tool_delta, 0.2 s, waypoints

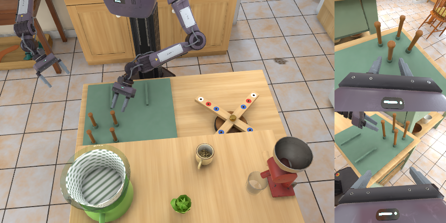R -596 1079 981, 55 71 -45, -58 -6 -81, 110. L -287 1160 846, -35 62 -70, -89 1 45, 48. Camera 1268, -3 82 58, 100 3 0

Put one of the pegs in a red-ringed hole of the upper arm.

R500500500 L502500509500501500492
